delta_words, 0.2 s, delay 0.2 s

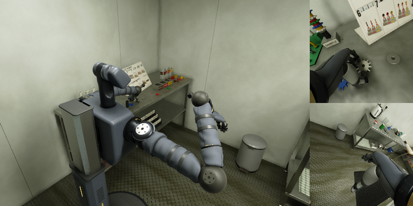R 289 529 742, 0 100 0, 93 0 37, 96, tips 15 -12 123, 21 106 124, 4 106 125, -13 107 122, -28 104 102. L -180 813 1600, 19 95 26, 81 0 -59, 19, tips 19 -23 107, 18 -70 107, 6 -44 67, -10 -40 59, -21 -40 54. Base. Camera 1613, 1 46 89, 100 -2 0

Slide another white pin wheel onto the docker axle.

R right 0t500500500 L right 16 up 67 near 20 cw 6 close 15t498495497i500505498m500500495r500499496l500499497 B500500500
